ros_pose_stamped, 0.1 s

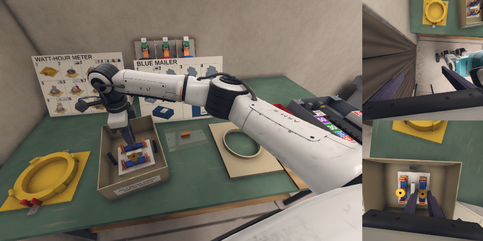R 514 43 73, 0 0 -100, 100 -10 0, 29. L 138 507 412, 0 0 -100, 0 -100 0, 128. Base. Head -20 44. Camera 147 -28 491, 68 -25 -69, -34 -94 0
right_pose: {position: {x: 0.5143, y: 0.0429, z: 0.0728}, orientation: {x: -0.741, y: -0.672, z: -0.002, w: 0.001}}
right_gripper: {position: 0.0288}
left_pose: {position: {x: 0.1385, y: 0.5067, z: 0.4124}, orientation: {x: 1.000, y: 0.000, z: 0.000, w: 0.000}}
left_gripper: {position: 0.1280}
base: {forward: 0.0000, left: 0.0000, turn_left: 0.000}
head: {pan: -0.350, tilt: 0.768}

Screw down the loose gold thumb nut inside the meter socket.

right_pose: {position: {x: 0.5148, y: 0.0417, z: 0.0730}, orientation: {x: -0.574, y: -0.819, z: 0.002, w: -0.001}}
right_gripper: {position: 0.0438}
left_pose: {position: {x: 0.1385, y: 0.5065, z: 0.4126}, orientation: {x: 1.000, y: 0.000, z: 0.000, w: 0.000}}
